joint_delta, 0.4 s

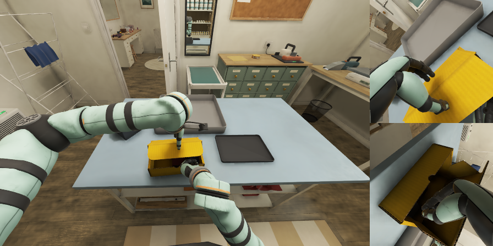R joints 15 3 -37 137 17 -111 -18, 411 -75 105, 68 -45 -59, 42 89 -19, 0, tips 12 35 104, 18 42 106, 3 41 105. L joints 91 33 -64 108 103 -122 132, 463 -15 188, -16 -1 -99, -99 -2 16, 51, tips 12 -7 104, 18 -71 105, 3 -71 105. Torso joints 219. Base. Head -5 34. Camera 163 -8 553, 73 -7 -68, -9 -100 1

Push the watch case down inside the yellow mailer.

R531575432452370585657500t501503499i499497499m500499500 L499500500500499500499499m500501500 B500500500 E500501
